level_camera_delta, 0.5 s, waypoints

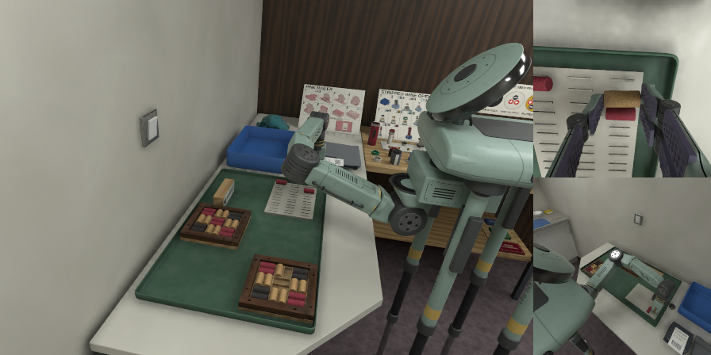R 231 669 1310, 0 100 0, 99 0 -14, 43. Base. Camera 741, 3 46 89, 100 -6 0

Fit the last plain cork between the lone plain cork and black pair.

R473476387500459500496 B500500500
